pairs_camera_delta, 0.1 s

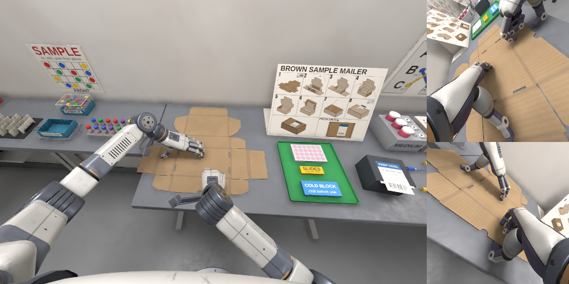R -17 171 659, -1 54 84, -3 -84 54, 29, tips 16 16 107, 16 77 107, 6 44 74, -10 40 66, -22 39 60. L -129 67 756, 2 63 78, -100 4 0, 96, tips 15 37 105, 21 -130 107, 4 -131 108, -13 -131 104, -30 -124 85. Base. Head 3 50. Camera 620, 0 -64 -77

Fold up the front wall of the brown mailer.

R: position x=+0 y=-2 z=+10 rotation rx=-0.1 ry=-0.1 rz=+0.0 grip=+1 thumb thumb_x=+0 thumb_y=-1 thumb_z=-1 index index_x=+0 index_y=+0 index_z=+0 middle middle_x=+0 middle_y=+0 middle_z=+0 ring ring_x=+0 ring_y=+0 ring_z=+0 little little_x=+1 little_y=+0 little_z=+0 | L: position x=-1 y=+8 z=+9 rotation rx=-0.9 ry=-0.9 rz=+0.7 thumb thumb_x=-1 thumb_y=-3 thumb_z=+3 middle middle_x=-3 middle_y=+5 middle_z=+4 little little_x=+0 little_y=-1 little_z=-1 | base forward=+0 left=+0 turn_left=+0.0
